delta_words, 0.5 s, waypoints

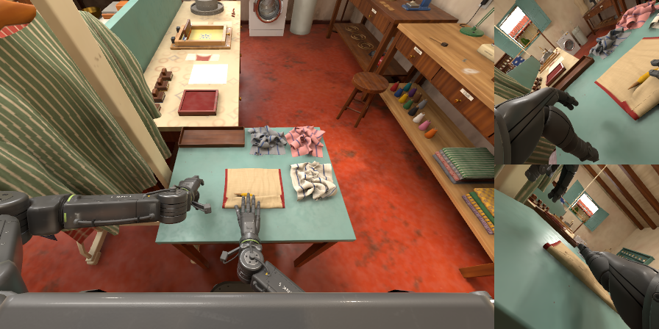R -3 696 250, 1 88 47, 0 -47 88, 23, tips 47 88 62, 22 118 85, 4 129 86, -15 122 82, -33 101 74. L -167 607 303, 0 100 9, 0 9 -100, 75, tips 13 5 105, 20 -83 105, 6 -83 105, -8 -34 56, -18 -32 50. Base. Head 0 54. Camera 1500, 0 81 58, 100 0 0

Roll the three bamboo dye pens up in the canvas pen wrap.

R down 15 tipaway 0 close 1t500500500i500502497m500499500r500499501l500502497 L right 0t500500500i500500500m500500500r500500500l500500500 B500500500 E501500
